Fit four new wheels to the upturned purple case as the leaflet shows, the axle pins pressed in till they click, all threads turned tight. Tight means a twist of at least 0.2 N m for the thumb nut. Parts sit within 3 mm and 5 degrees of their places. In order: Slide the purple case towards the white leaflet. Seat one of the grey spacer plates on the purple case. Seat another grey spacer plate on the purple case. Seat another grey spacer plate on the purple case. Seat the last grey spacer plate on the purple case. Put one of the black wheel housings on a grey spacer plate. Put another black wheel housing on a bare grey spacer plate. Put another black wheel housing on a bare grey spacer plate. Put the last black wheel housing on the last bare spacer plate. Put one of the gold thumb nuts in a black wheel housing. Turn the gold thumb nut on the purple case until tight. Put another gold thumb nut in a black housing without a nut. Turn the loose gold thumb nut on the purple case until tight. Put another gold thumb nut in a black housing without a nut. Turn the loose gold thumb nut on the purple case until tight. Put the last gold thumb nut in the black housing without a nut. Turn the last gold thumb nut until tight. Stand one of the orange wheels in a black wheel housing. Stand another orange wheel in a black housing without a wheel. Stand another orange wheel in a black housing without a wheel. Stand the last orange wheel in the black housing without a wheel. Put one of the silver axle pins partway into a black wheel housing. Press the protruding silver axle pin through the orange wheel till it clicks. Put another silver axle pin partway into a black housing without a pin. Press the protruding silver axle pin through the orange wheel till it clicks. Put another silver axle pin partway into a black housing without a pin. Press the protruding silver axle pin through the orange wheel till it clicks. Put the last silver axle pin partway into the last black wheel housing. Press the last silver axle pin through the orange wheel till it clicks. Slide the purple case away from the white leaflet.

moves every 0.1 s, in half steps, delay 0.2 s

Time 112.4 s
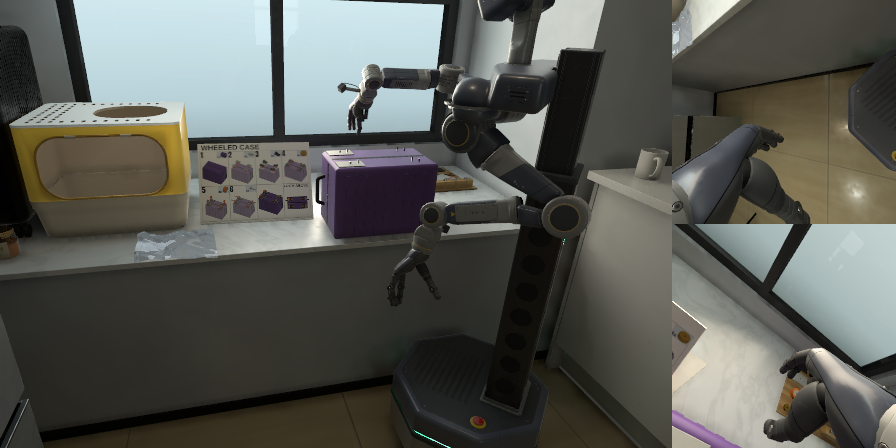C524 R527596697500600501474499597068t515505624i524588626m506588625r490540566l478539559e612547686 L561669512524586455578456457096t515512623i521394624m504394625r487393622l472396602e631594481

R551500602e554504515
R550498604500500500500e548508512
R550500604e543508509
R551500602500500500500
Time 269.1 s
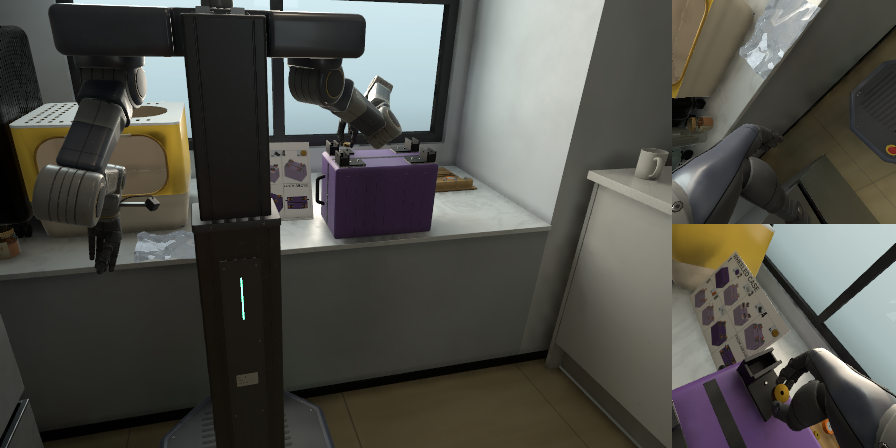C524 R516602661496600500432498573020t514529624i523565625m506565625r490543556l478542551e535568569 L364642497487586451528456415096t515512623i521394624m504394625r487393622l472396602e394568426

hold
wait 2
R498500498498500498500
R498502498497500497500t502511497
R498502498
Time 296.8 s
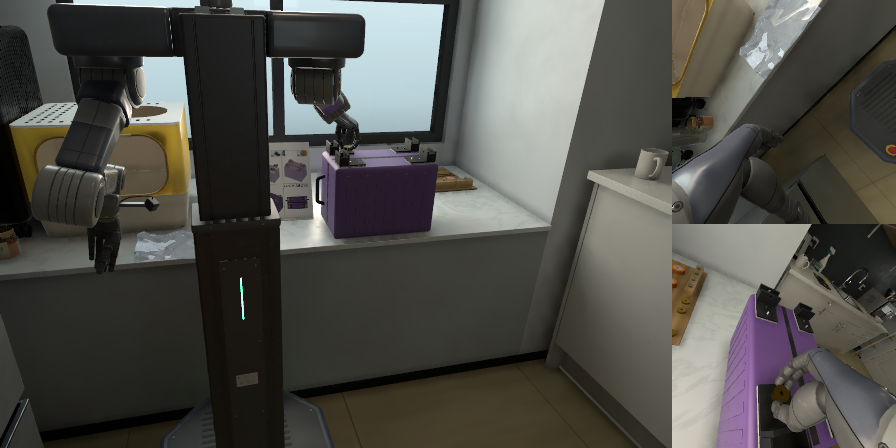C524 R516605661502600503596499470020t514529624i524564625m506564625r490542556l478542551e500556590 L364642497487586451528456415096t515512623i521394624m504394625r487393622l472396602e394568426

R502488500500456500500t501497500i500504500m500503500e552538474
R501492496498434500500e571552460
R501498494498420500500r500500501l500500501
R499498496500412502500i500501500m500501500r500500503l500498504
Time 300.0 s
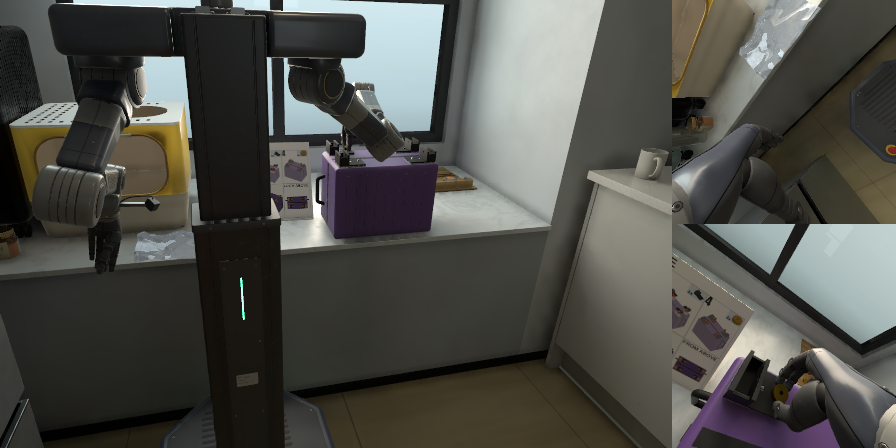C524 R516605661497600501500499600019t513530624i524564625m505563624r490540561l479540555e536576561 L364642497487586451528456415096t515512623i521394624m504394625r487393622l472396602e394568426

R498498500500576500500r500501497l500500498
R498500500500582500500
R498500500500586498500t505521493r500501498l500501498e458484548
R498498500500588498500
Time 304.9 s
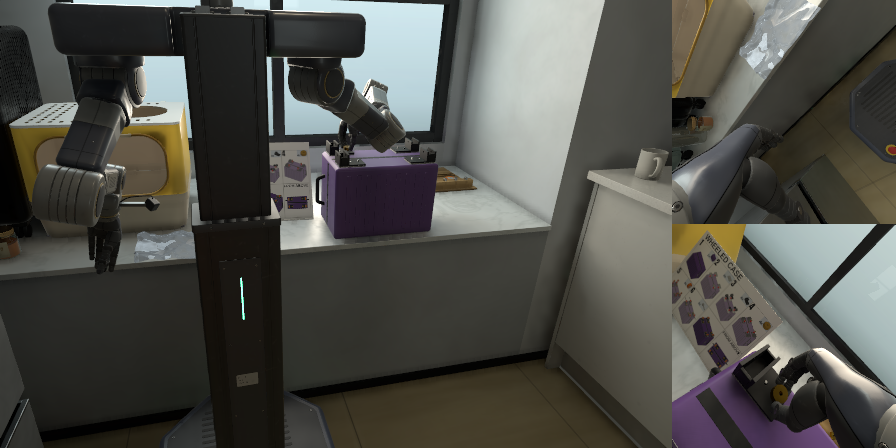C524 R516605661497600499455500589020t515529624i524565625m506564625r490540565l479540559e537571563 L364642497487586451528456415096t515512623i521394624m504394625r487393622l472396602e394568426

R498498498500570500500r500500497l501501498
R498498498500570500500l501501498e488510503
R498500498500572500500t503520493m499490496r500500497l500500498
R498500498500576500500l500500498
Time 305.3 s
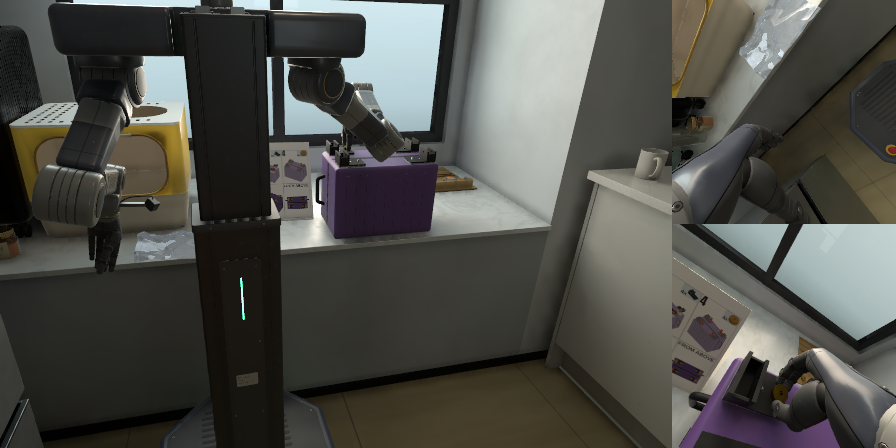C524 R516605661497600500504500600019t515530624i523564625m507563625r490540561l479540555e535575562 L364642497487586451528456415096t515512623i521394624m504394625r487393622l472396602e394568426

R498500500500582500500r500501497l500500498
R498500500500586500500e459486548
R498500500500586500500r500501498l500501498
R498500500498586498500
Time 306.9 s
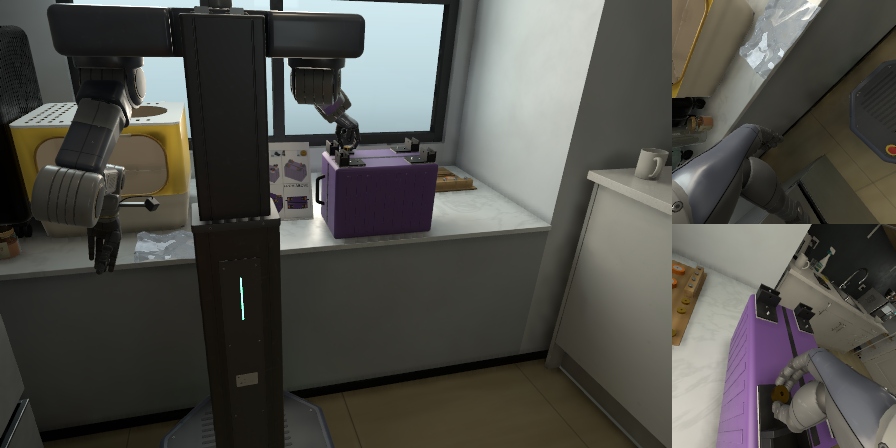C524 R516605661502600502595499470019t513529624i523563625m506563625r489543556l478542551e500555591 L364642497487586451528456415096t515512623i521394624m504394625r487393622l472396602e394568426

R500496500500498502500t500499500i500501500m500500499
R500494500500492502500t500498500i500502500m500502500
R502492500500484502500t500497500i500503500m500503500
R502492500498464500500i500503500
R502492498498444500500i500501500
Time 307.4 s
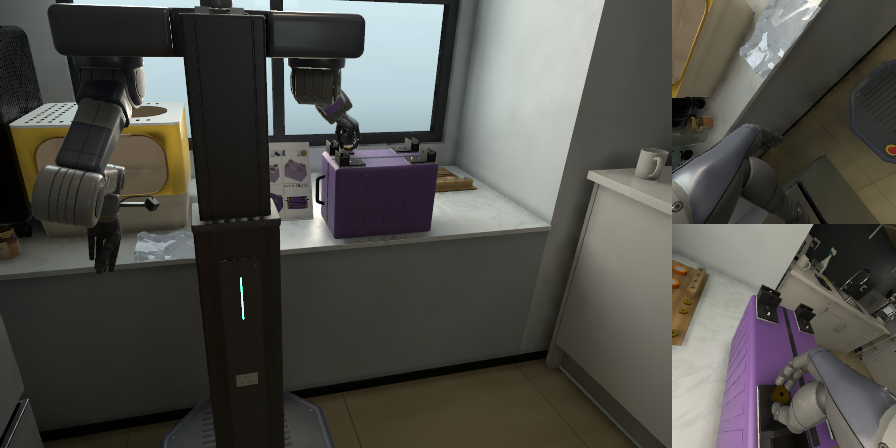C524 R516604662502600503597499474023t513527624i523565625m506566625r489543556l478542551e503557589 L364642497487586451528456415096t515512623i521394624m504394625r487393622l472396602e394568426

R501496496500428502500i500501500m500501500r500499502l500499502
R501498496500416502500t501499500m500502500r500498504e576550446
R499498496500410500500i500501500r500499504l501498503
R497500497500410500500r500500503l501498503
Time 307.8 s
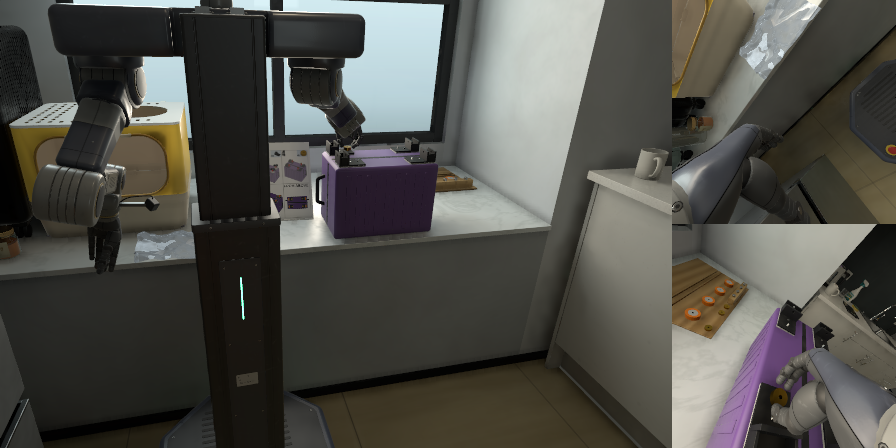C524 R517603662500600503598500519027t513525624i523567625m506567625r490542557l478541552e517568580 L364642497487586451528456415096t515512623i521394624m504394625r487393622l472396602e394568426

R497504497500410500500r500500502l501499502
R497504497500410502500e551522446
R497502497500410502500r500500502l500500502
R500500498500410502500i500501500m501500500r500500502l500500503
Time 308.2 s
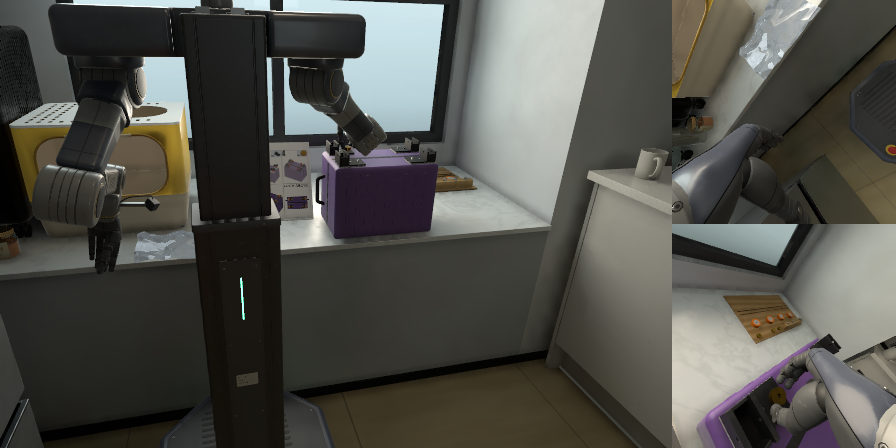C524 R516604661499600502564500576029t514525624i523568625m506569625r490542561l479539555e529575568 L364642497487586451528456415096t515512623i521394624m504394625r487393622l472396602e394568426

R500500498500410502500r500500502e535492474
R502498500500410502500t501500501r500500502
R502496500500410502500l501500502
R502496500500410502500
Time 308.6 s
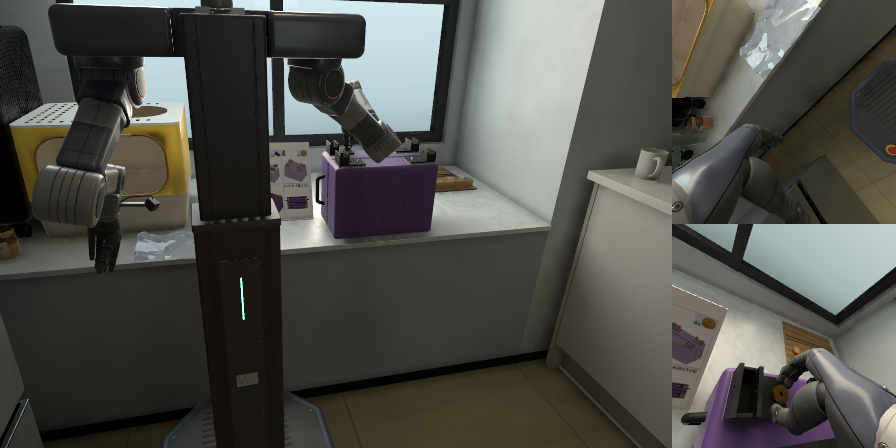C524 R516605661498600500502500600029t514525624i523569625m506569625r490542563l478539558e537574562 L364642497487586451528456415096t515512623i521394624m504394625r487393622l472396602e394568426

R500496500502424502500r500499501
R498496500502444502500
R498498498500466502500r500499501
hold
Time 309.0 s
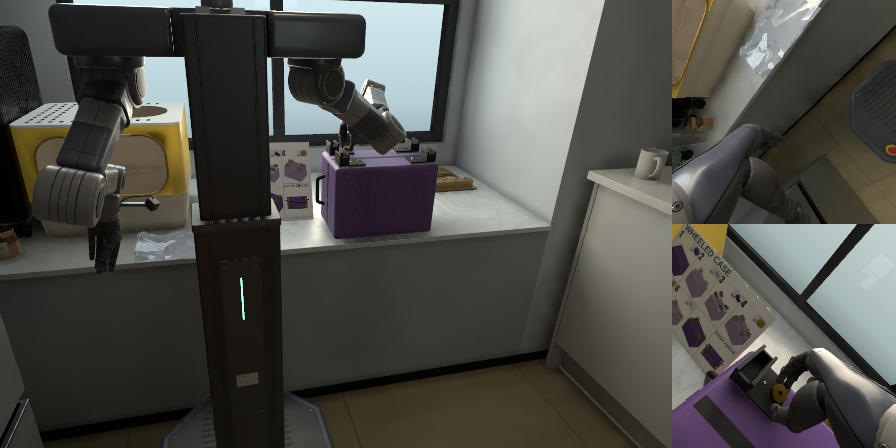C524 R516605661498600499442500581029t515525625i523569625m507569625r490541565l479539560e537568567 L364642497487586451528456415096t515512623i521394624m504394625r487393622l472396602e394568426

R499496496500498500500
hold
Rt500502500m500499500
R500500498t500506500i500496500m500495500
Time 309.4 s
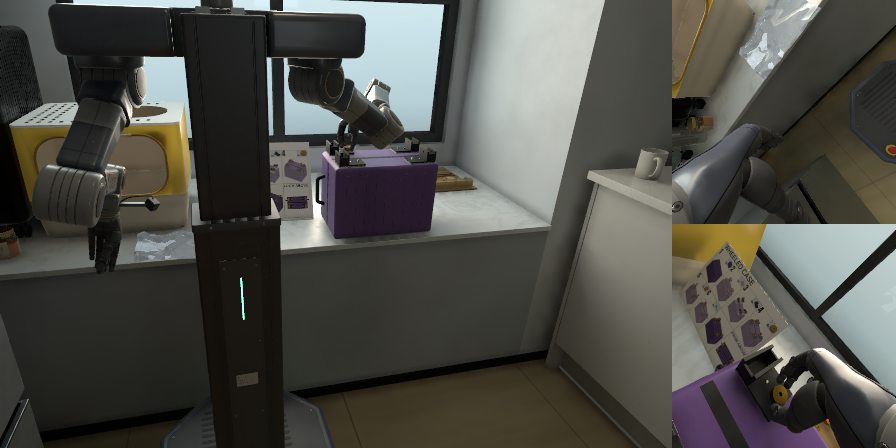C524 R516604661497600499437499577029t515525625i523569625m507569625r490540566l479539560e537567568 L364642497487586451528456415096t515512623i521394624m504394625r487393622l472396602e394568426

R500500498500502500500
R500502498500508500500m500496500
R500502498500518500500t500503499i500501500m500499500
R500502498500534500500t501511497i500497499m499496498r500500499l500500498
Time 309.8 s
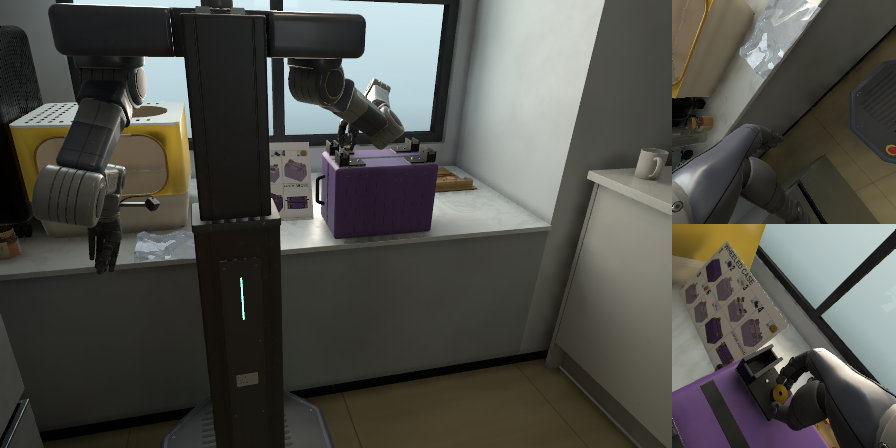C524 R516604661497600499438499578023t515528625i523566625m507565626r490540566l479539560e537568567 L364642497487586451528456415096t515512623i521394624m504394625r487393622l472396602e394568426

R498502498500550500500t502519494i499493498m499492496r500500497e508520474
R497500497500560500500t503522493i499491498m499490496l501500497
R495500497500566500500t504522492i499491497r500500497
R494500499500570500500i498490497m500491497r500500497l501501497
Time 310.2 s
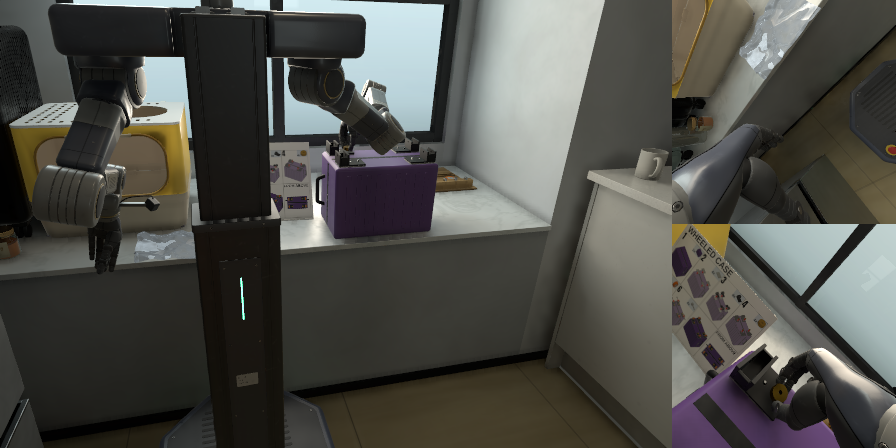C524 R517605661497600499463500593019t514530624i524565625m506563624r490540564l479539558e538572563 L364642497487586451528456415096t515512623i521394624m504394625r487393622l472396602e394568426

R494498501502570500500
R494498501500572498500r500500497l500500498
R494500501500576498500t505522493m500492497l500500498e477500524
R494500501500580500500r500501497l500500498
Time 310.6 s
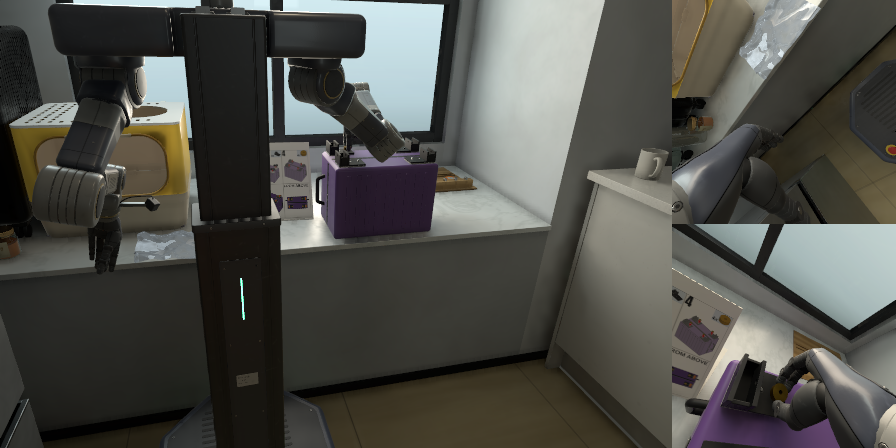C524 R517605661497600501514500599018t514531624i523565625m506562624r490540560l479540555e535576562 L364642497487586451528456415096t515512623i521394624m504394625r487393622l472396602e394568426

R495498503500584500500
R497500503500586498500t505521493i499491498m500493497r500501498l500501498
R497500503500586498500t505520494i499492498r500501499e445474557
R497500505500588498500t505519494i499493498m500494498r500501499l500501499
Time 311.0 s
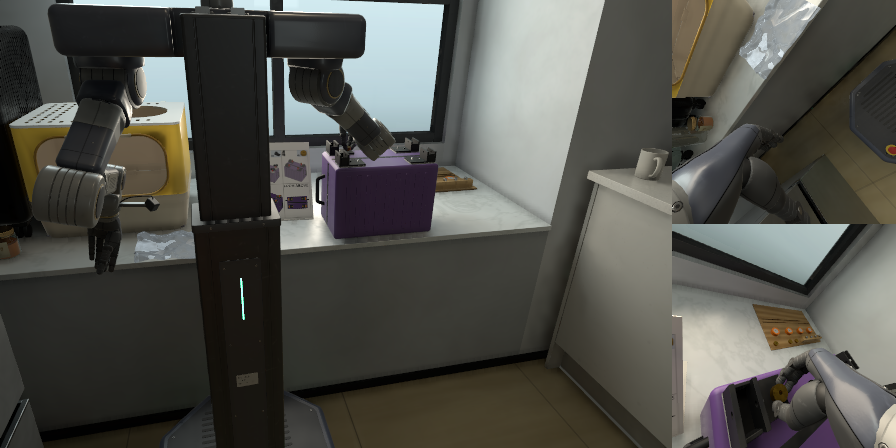C524 R516605660498600502568500573018t513530624i523565625m506562624r490541558l479540553e526574571 L364642497487586451528456415096t515512623i521394624m504394625r487393622l472396602e394568426

R497500505500588498500t505518495m500495498r500501499l500501499
R499500504500584500500t506517495i499494498r499501499
R499500504500580500500t506516495m500495498
R501500504500568498500i500495499
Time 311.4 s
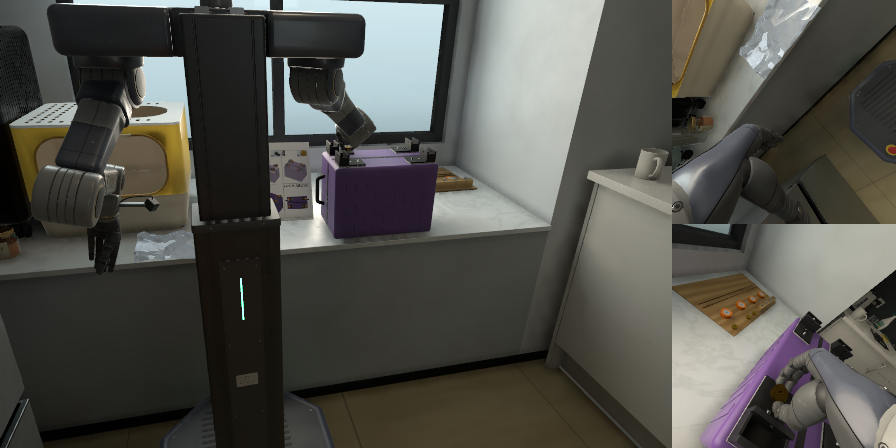C524 R516605661500600502599500517019t513530624i523565625m506563625r490542556l478541551e512566583 L364642497487586451528456415096t515512623i521394624m504394625r487393622l472396602e394568426

R500500502500550498500t506517495r500501500
R500498500502530500500t507519494i499493498m500492497
Rt507520494i499492498
Rt506519494
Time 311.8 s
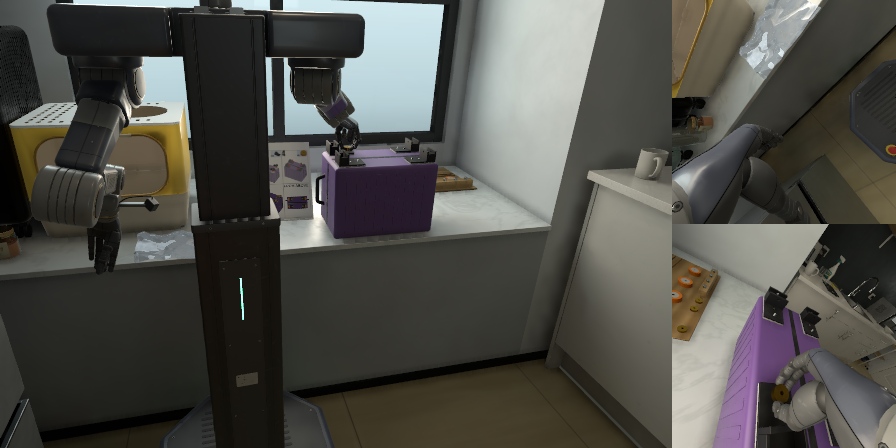C524 R516605661502600502596499473019t513530624i524565625m506564625r490543556l478541551e501555590 L364642497487586451528456415096t515512623i521394624m504394625r487393622l472396602e394568426

hold
R502500502
Rt506517495i498493498
hold
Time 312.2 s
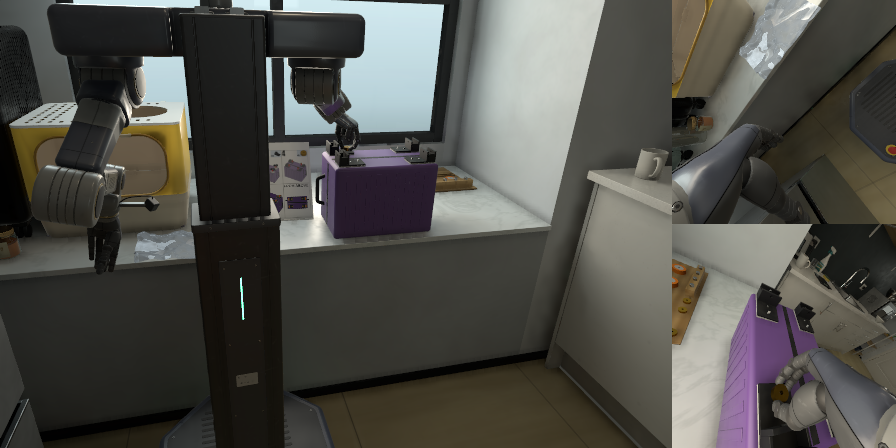C524 R516605661502600503596499470019t514531624i524564625m506564625r490543556l478541551e500555590 L364642497487586451528456415096t515512623i521394624m504394625r487393622l472396602e394568426

R502498502t503509498i499496499m500496499
Rt500501500i501500500m500500501
R502494502500494500500t500499500i501501500m500502500
R504492499500486500500t501498500i501503500m500503500
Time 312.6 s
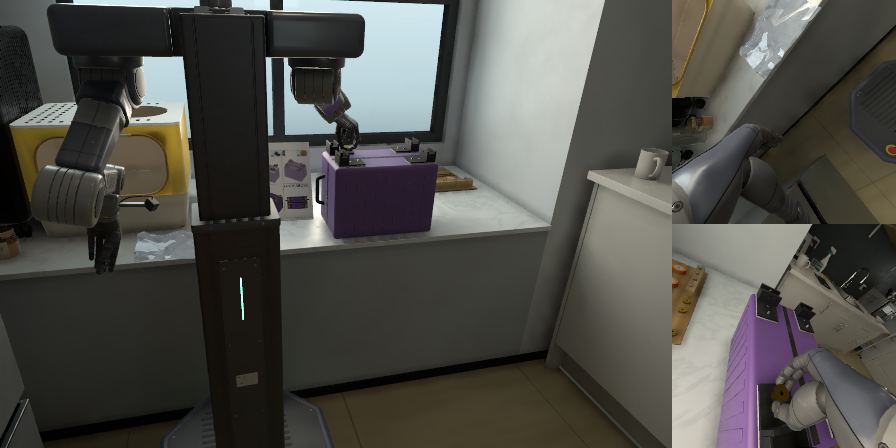C524 R516605661502600503596499470020t513529624i523565625m506564625r490543556l478541551e500555590 L364642497487586451528456415096t515512623i521394624m504394625r487393622l472396602e394568426

R504490499500470500500t501498499i500504500m500503499
R503492497498448500500i500502500e560542468
R503494495498430500500
R501498496500418502500i500499500
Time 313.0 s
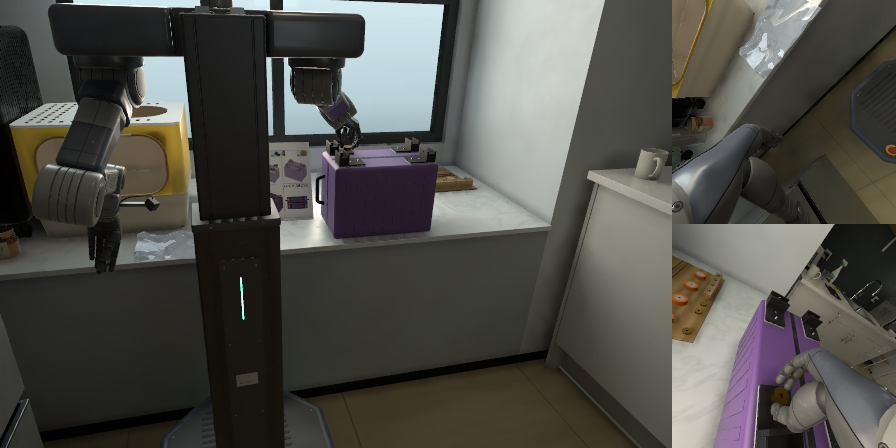C524 R517603662501600503600499493027t514526624i524568625m506568625r490543556l478541551e509561586 L364642497487586451528456415096t515512623i521394624m504394625r487393622l472396602e394568426

R499498496500412502500
R497500497500410500500t499500500e567538440
R497502497500410500500
R497504497500410502500
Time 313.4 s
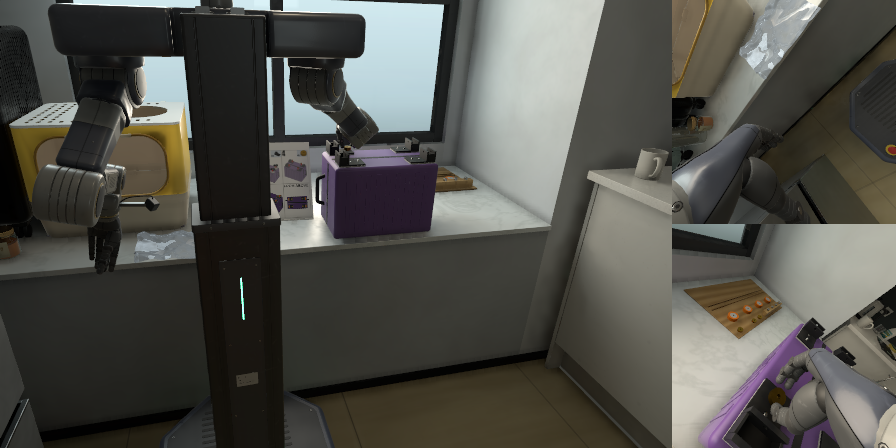C524 R516603661499600502584499555027t514526624i524568625m506568625r490543556l478541551e524572574 L364642497487586451528456415096t515512623i521394624m504394625r487393622l472396602e394568426

R500504498500410502500t500499500r500499502l500499501e546516449
R500502498500410502500t501499500i500501500r500500504l501498505
R500498498502410502500m501500500r500499504l501499504
R500498500502410502500r500497504
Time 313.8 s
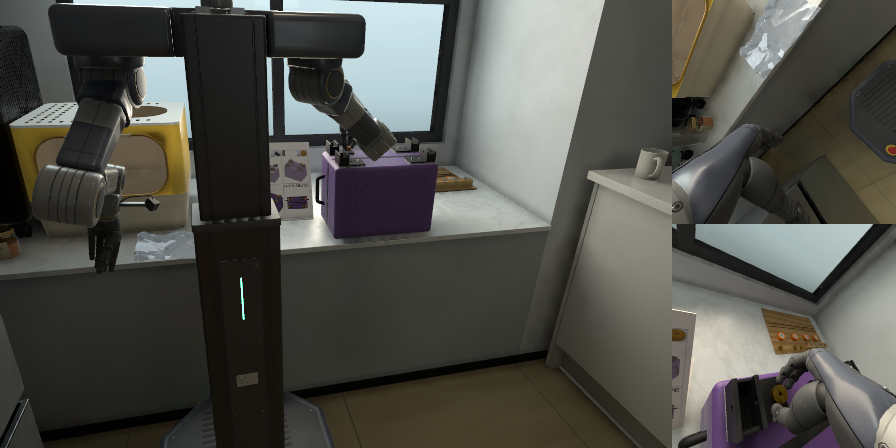C524 R516605661498600500531500595028t514525624i524568625m506568625r490543558l478540552e534575564 L364642497487586451528456415096t515512623i521394624m504394625r487393622l472396602e394568426

R502498500500410502500r500498504l500499504
R502496500500410502500m500501500r500499504
R502496500500420502500r500501503l500499504e506462527
R500494500502440502500r500500502l501500502
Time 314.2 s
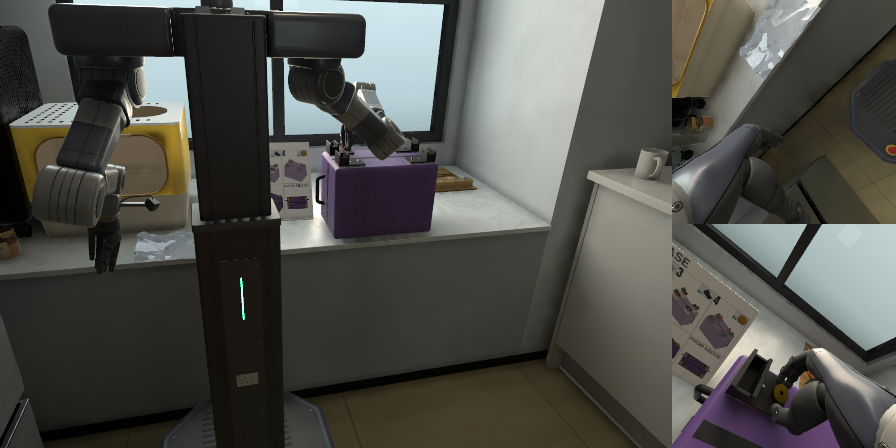C524 R516605661498600499464500593029t514525624i524568625m506568625r490540563l478539558e537572563 L364642497487586451528456415096t515512623i521394624m504394625r487393622l472396602e394568426

R498496498502462502500r500500502
R498496498500482500500
R500496498
hold
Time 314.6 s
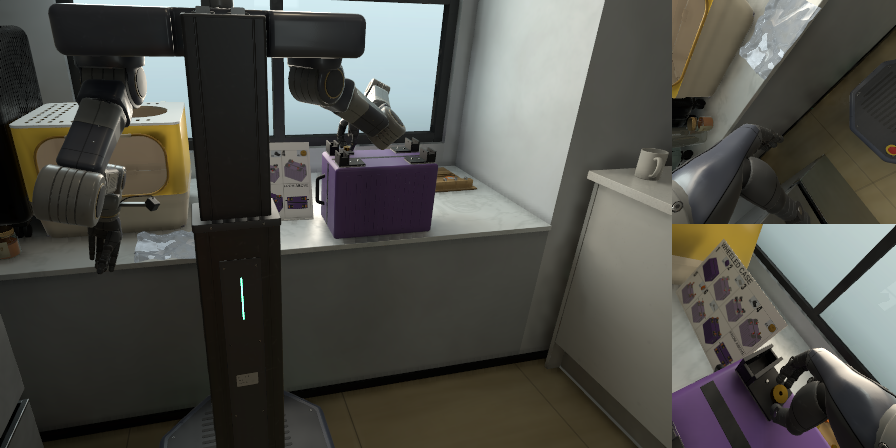C524 R516604661498600499437499577029t514525624i524568625m506569625r490541566l479539560e537567568 L364642497487586451528456415096t515512623i521394624m504394625r487393622l472396602e394568426

hold
R500500498500502500500t501503500i500496500m500496500
R500502498500504500500
R498502498500512500500i500496500m500496500
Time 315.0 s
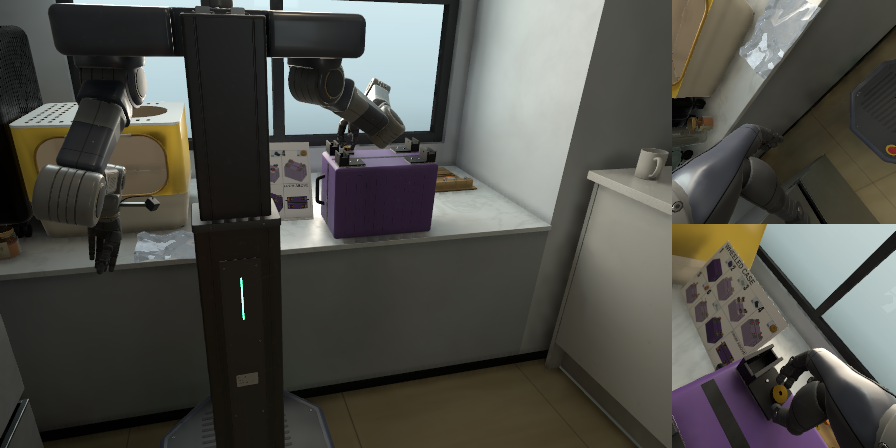C524 R516604661498600499437500578028t514526624i524568625m506568625r490541566l479539560e537567568 L364642497487586451528456415096t515512623i521394624m504394625r487393622l472396602e394568426

R498500498500524500500t500502501i499500500m500497500
R500500498500540500500t500498500m500501500
R499500496500556500500t501507498i499497499m500497499r500500499l500500499
R499500496500564500500t502516495i499491498m500493497r500500497l500500497
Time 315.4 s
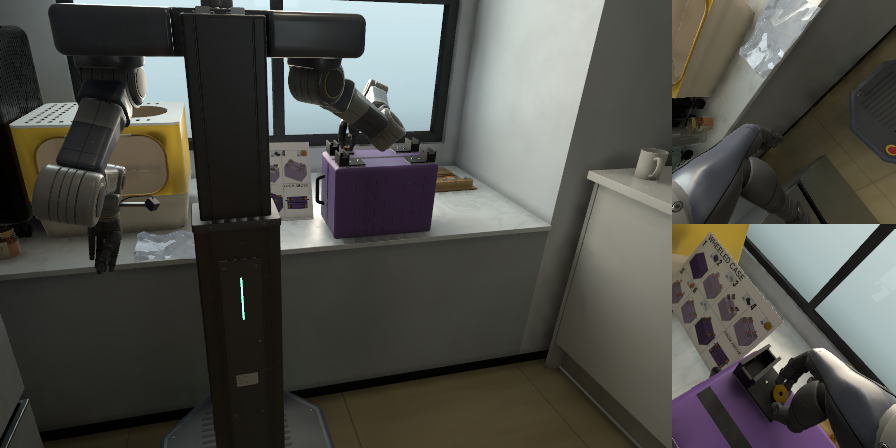C524 R516605661497600499452500588023t515527624i523566625m506565625r490541566l479539560e538570565 L364642497487586451528456415096t515512623i521394624m504394625r487393622l472396602e394568426

R498498498502568500500t502521494i499489497m499490496l501500497e499516486
R498498498500570500500t503519494r500500497
R498498498500570500500t503520494i498489497m499490497r500500497l501501497
R498498500500572500500
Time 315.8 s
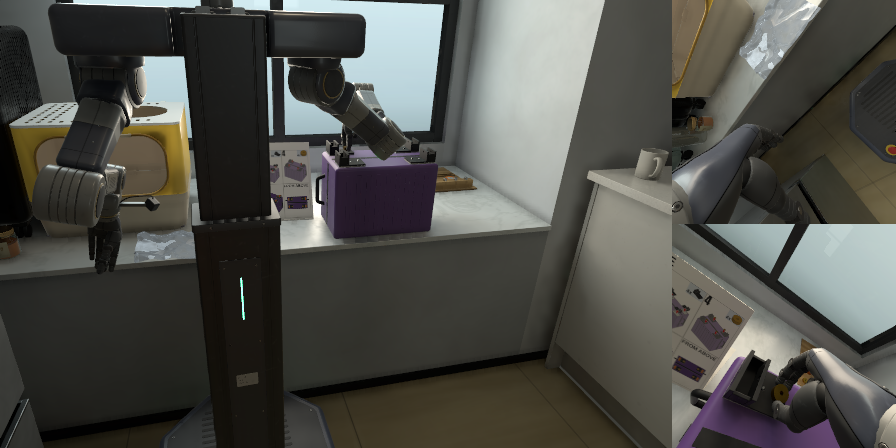C524 R516605661497600500500500600019t514530623i524564625m506563624r490540563l479539557e537574561 L364642497487586451528456415096t515512623i521394624m504394625r487393622l472396602e394568426

R498498500500576500500t504520494r500500497l500500498
R498498498500582500500r500500497l500500498e466492538
R498498498500586498500t504519494i499491497m500492497l500500498
R498498500500586498500t504518495i499492497m501493497r500501497l500501498
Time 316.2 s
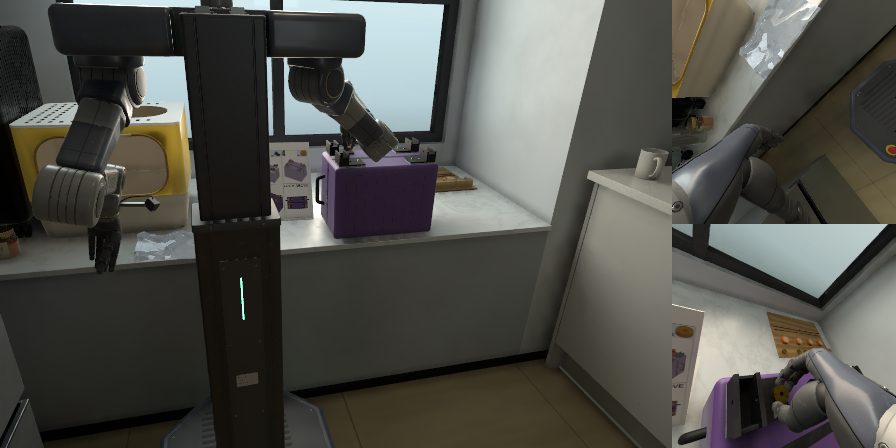C524 R516605661497600502554500584019t514529624i523563625m505563625r490540560l479539554e531575566 L364642497487586451528456415096t515512623i521394624m504394625r487393622l472396602e394568426

R498498500500588500500t504516495
R498498500498588500500i499493498m500494497l500501499e438462561
R498500500498586500500t504515495i499494498r500501499l500501499
R498498500500582500500t505516495
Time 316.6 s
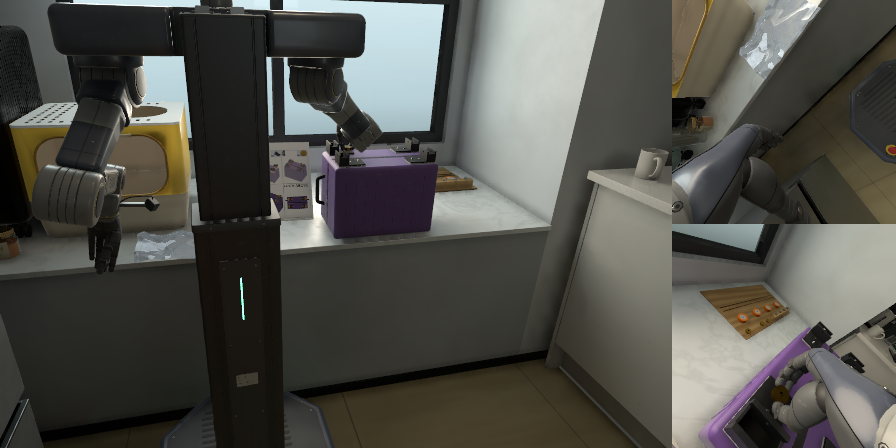C524 R516605661499600503594500534019t513529624i524562625m506563625r490541557l478540552e519569578 L364642497487586451528456415096t515512623i521394624m504394625r487393622l472396602e394568426

R498498502500578500500t506520494i499492498m500492497r499501499
R498498500498560500500t506521494r499501499l500501500
R498498500498540500500t506522493i498490497m500490496
R500498500500522500500t506520494m500489496
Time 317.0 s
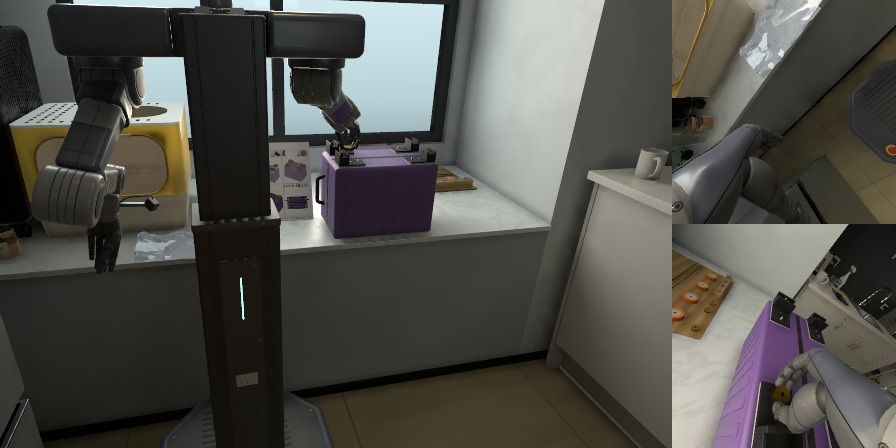C524 R516605661501600503598499480019t513530623i524562625m506564625r490542556l478541551e504558589 L364642497487586451528456415096t515512623i521394624m504394625r487393622l472396602e394568426

Rt506518494i498491497m500490496
Rt506517495
Rt506516496i499492498m500491497
Rt504512497i499494498m500493498
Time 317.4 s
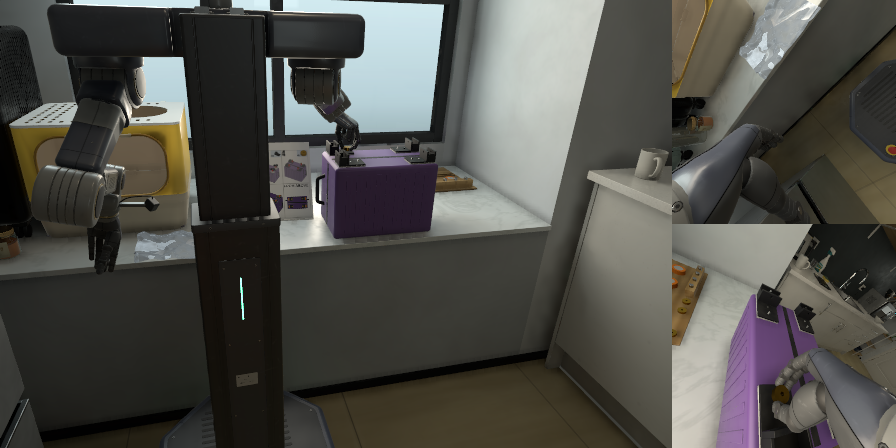C524 R516605661502600502596499470019t514529624i523563625m506564625r490543556l478542551e500554591 L364642497487586451528456415096t515512623i521394624m504394625r487393622l472396602e394568426

Rt502505499i500498499m500497499
R500496500500498502500t500500499i500501500m500501500
R500492500500490502500t500498500i500502500m500502500
R502490500498482502500t500497500i500503500m500503500
R502492498498462500500i500503500m500502499
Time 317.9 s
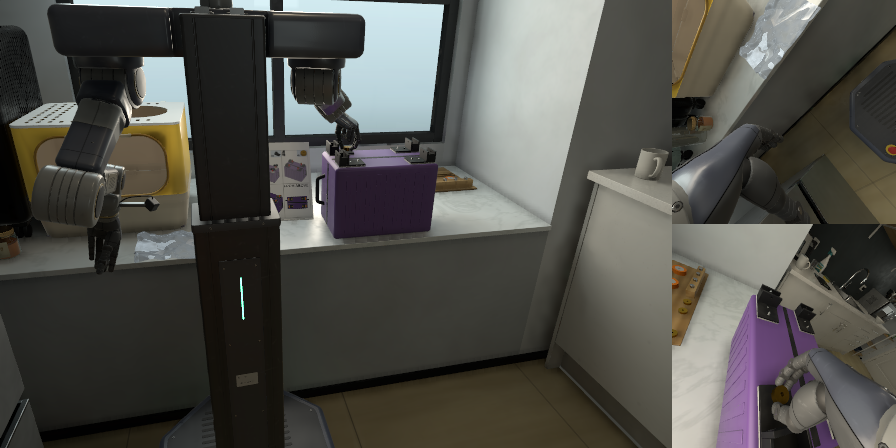C524 R516605662502600503596499473023t513527624i524564625m506566626r490543556l478542551e502556590 L364642497487586451528456415096t515512623i521394624m504394625r487393622l472396602e394568426

R501494496500440500500e566550465
R501496494500424502500t501499500i500502500m500501500r500498502l500499501
R499498496500414502500i500502500r501497503l500500503
R497500497500410500500
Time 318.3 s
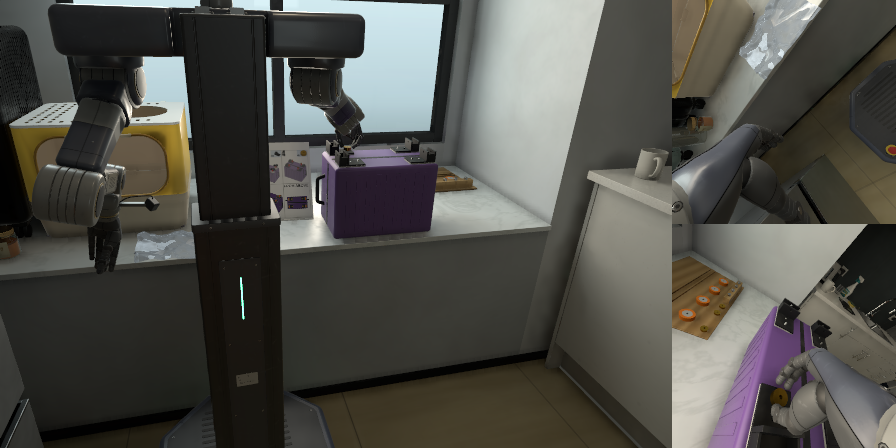C524 R517603662500600503598499522028t514525624i524567625m506568625r490541557l478542551e514565583 L364642497487586451528456415096t515512623i521394624m504394625r487393622l472396602e394568426

R497500497500410500500r500500502l501498504e565532442
R497502497500410500500r500500502l501498503
R497504497500410500500m500501500l500500502
R500502498500410502500t501500500r500500502l500500502
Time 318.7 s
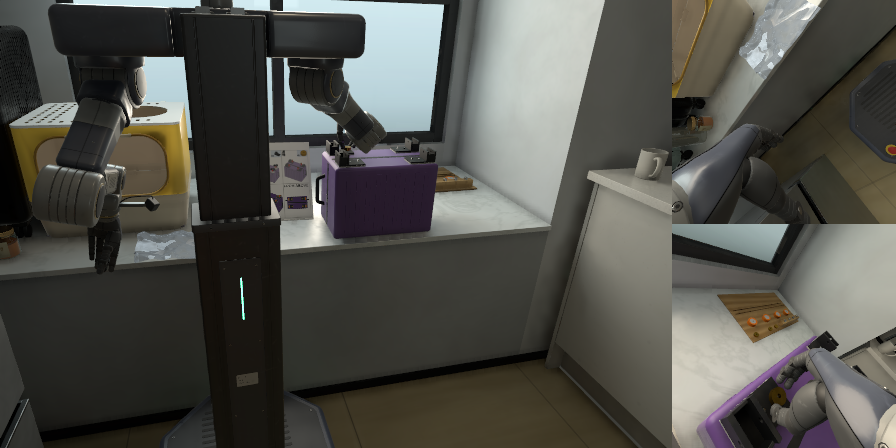C524 R516604661499600502562499579029t514525624i524569625m506568625r490540560l478540556e528573570 L364642497487586451528456415096t515512623i521394624m504394625r487393622l472396602e394568426

R500500498500410502500r500500502e541500462
R500498498500410502500r500500502
R502498498500410502500r500500502l500500501
R502498500500410502500r500500502
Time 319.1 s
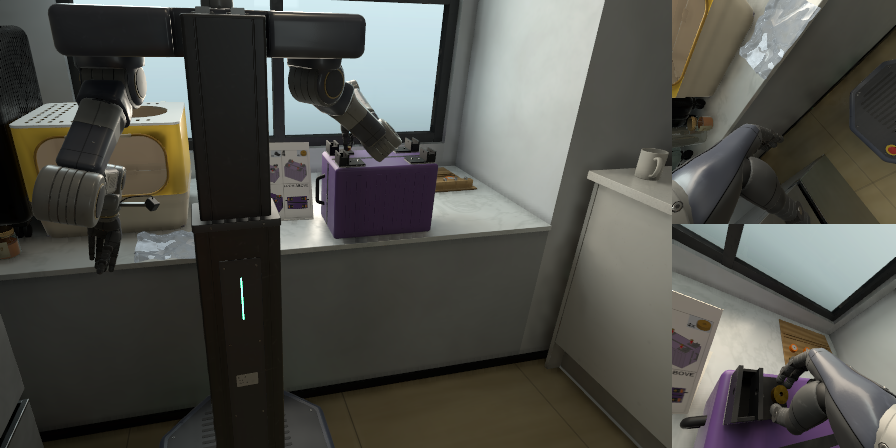C524 R516605661498600500507500600029t515525624i524569625m506569625r490540562l478540557e536574562 L364642497487586451528456415096t515512623i521394624m504394625r487393622l472396602e394568426

R502496500500412502500r500500502l501500501
R500496500500428502500r500500502
R500496500502448502500
R500496498502470500500r500500501l500499501
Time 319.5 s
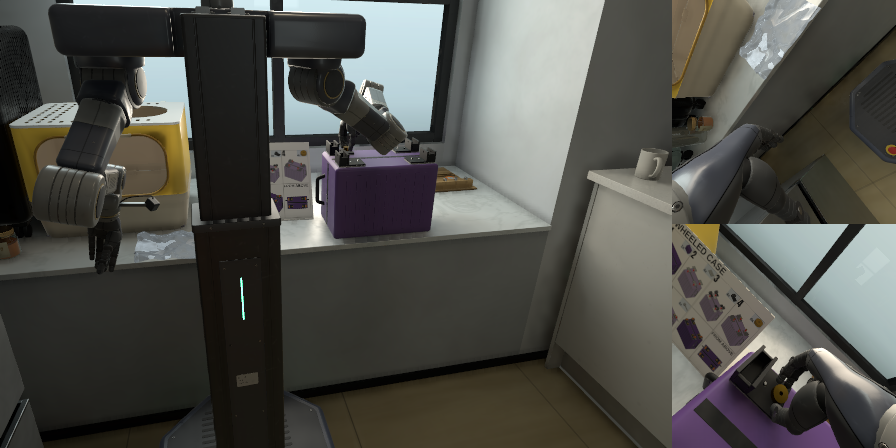C524 R516605661497600498448500585029t515525624i524569625m506569625r490540565l479540558e538569566 L364642497487586451528456415096t515512623i521394624m504394625r487393622l472396602e394568426

hold
hold
hold
R500500498t500503500i500495500m500495500
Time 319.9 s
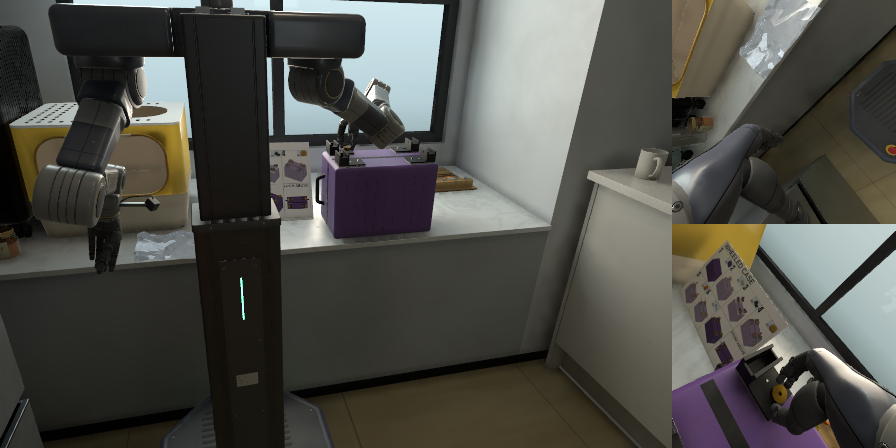C524 R516604661498600499437499577029t515525624i524569625m506569625r490540566l479539559e537567568 L364642497487586451528456415096t515512623i521394624m504394625r487393622l472396602e394568426

R498500498500504500500
R498502498500512500500t500503501m500495500
R500502498500524500500t500503501i500498500e509508486
R499500496500540500500t501506499i499497499m500497499
R499500496500556500500t501512496i499494498m500495497r500500497l501500497
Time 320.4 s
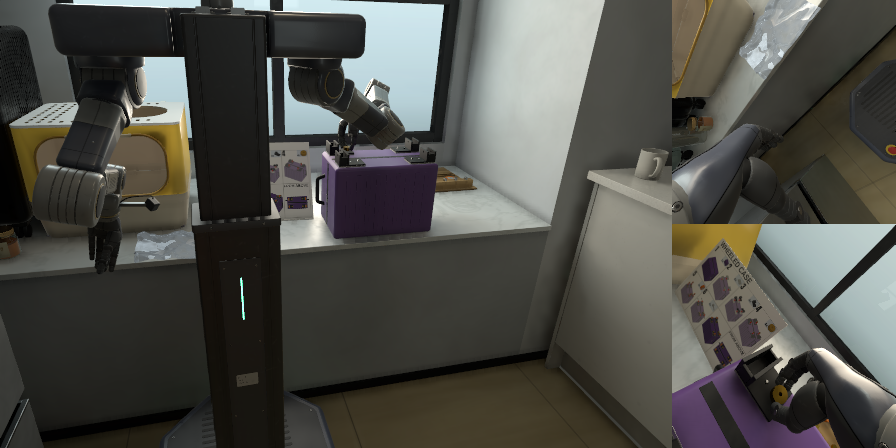C524 R516605661498600499442499581023t515527625i524565625m506564625r490540566l479539559e538568566 L364642497487586451528456415096t515512623i521394624m504394625r487393622l472396602e394568426

R499500496500564500500t502513496i499493498m500494497
R500498498500568500500i499493498r500500497
R498498498500570500500t503515495i498491497m499492497r500500497l501500498
R498498498500570500500t503518494i498490497m499491497r500500497l500500498
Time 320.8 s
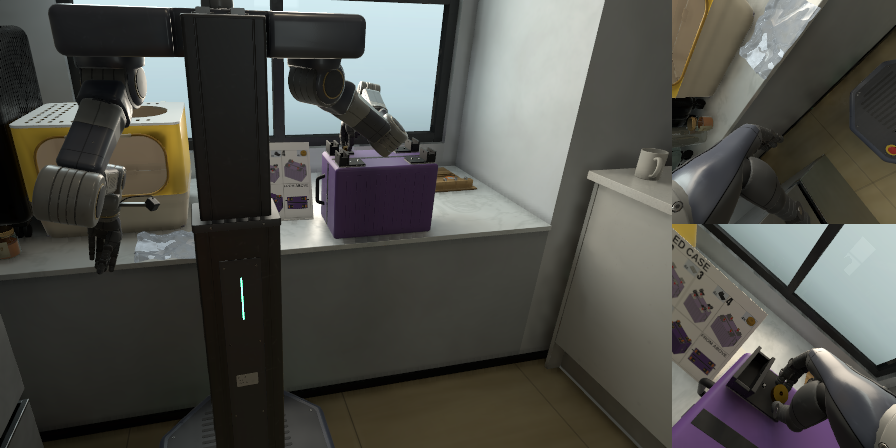C524 R516605661497600500480500598020t515529624i524564625m506564625r490540563l479539557e538573562 L364642497487586451528456415096t515512623i521394624m504394625r487393622l472396602e394568426

R498498498500572500500t503519494r500500497l500500498e481504517
R498498498500576500500t503521494i499488497m500490497r500500497l500500498
R498498498500582500500l500501498
R498498500500586500500t502521493i498489497r500501498l500501498
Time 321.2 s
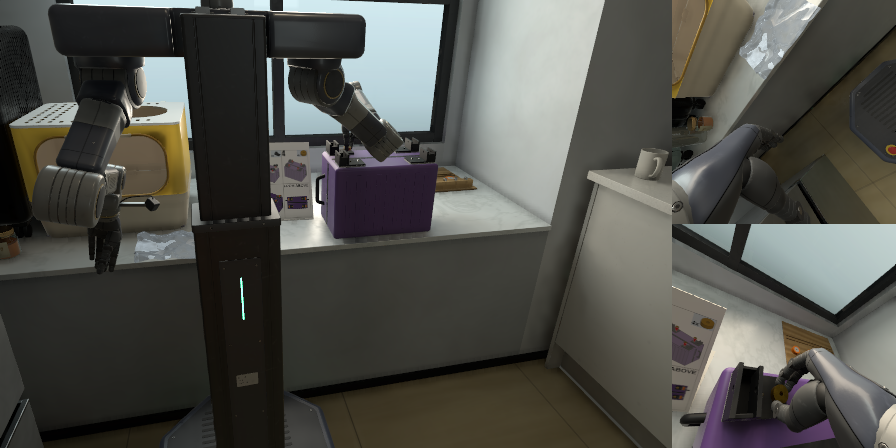C524 R516605661497600501533500594019t515529624i524563625m506562625r491539560l479539554e534575564 L364642497487586451528456415096t515512623i521394624m504394625r487393622l472396602e394568426

R496500501500586498500t502518494i498491497m500493497e449476556
R496500501498588498500t503514496i498494498m500495498l500501499
R498500500498588500500t503511497i499495498m500496498r499501499l500501499
R498500500500586500500t504510498i499496499
